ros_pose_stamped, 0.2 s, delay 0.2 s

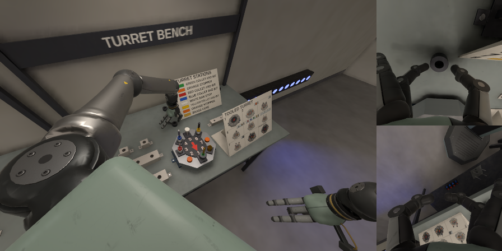R 372 -263 202, -3 5 -100, -51 86 6, 18, tips 0 -19 129, 23 102 129, 0 17 131, -23 102 129. L 594 467 40, -1 0 -100, 86 -51 -1, 44, tips 0 33 144, 23 -102 130, 0 -29 146, -23 -102 130. Base. Head 32 50. Camera 121 42 747, 54 34 -77, 54 -84 0
right_pose: {position: {x: 0.3720, y: -0.2633, z: 0.2021}, orientation: {x: 0.264, y: -0.964, z: -0.030, w: 0.007}}
right_gripper: {position: 0.0185}
right_thumb: {thumb_x: 0.0000, thumb_y: -0.0187, thumb_z: 0.1287}
right_index: {index_x: 0.0230, index_y: 0.1023, index_z: 0.1292}
right_middle: {middle_x: 0.0000, middle_y: 0.0175, middle_z: 0.1307}
right_ring: {ring_x: -0.0230, ring_y: 0.1025, ring_z: 0.1291}
left_pose: {position: {x: 0.5940, y: 0.4671, z: 0.0399}, orientation: {x: -0.868, y: -0.497, z: 0.005, w: 0.004}}
left_gripper: {position: 0.0445}
left_thumb: {thumb_x: 0.0000, thumb_y: 0.0334, thumb_z: 0.1442}
left_index: {index_x: 0.0230, index_y: -0.1016, index_z: 0.1302}
left_middle: {middle_x: 0.0000, middle_y: -0.0288, middle_z: 0.1457}
left_ring: {ring_x: -0.0230, ring_y: -0.1016, ring_z: 0.1301}
base: {forward: 0.0000, left: 0.0000, turn_left: 0.000}
head: {pan: 0.566, tilt: 0.872}

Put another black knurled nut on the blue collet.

right_pose: {position: {x: 0.3719, y: -0.2634, z: 0.2021}, orientation: {x: 0.265, y: -0.964, z: -0.030, w: 0.007}}
right_gripper: {position: 0.0182}
right_thumb: {thumb_x: 0.0000, thumb_y: -0.0191, thumb_z: 0.1287}
right_index: {index_x: 0.0230, index_y: 0.1023, index_z: 0.1291}
right_middle: {middle_x: 0.0000, middle_y: 0.0174, middle_z: 0.1307}
right_ring: {ring_x: -0.0230, ring_y: 0.1025, ring_z: 0.1290}
left_pose: {position: {x: 0.5944, y: 0.4671, z: 0.0211}, orientation: {x: -0.868, y: -0.496, z: 0.004, w: 0.004}}
left_gripper: {position: 0.0517}
left_thumb: {thumb_x: 0.0000, thumb_y: 0.0355, thumb_z: 0.1445}
left_index: {index_x: 0.0230, index_y: -0.1018, index_z: 0.1297}
left_middle: {middle_x: 0.0000, middle_y: -0.0332, middle_z: 0.1463}
left_ring: {ring_x: -0.0230, ring_y: -0.1018, ring_z: 0.1296}
base: {forward: 0.0000, left: -0.0001, turn_left: 0.000}
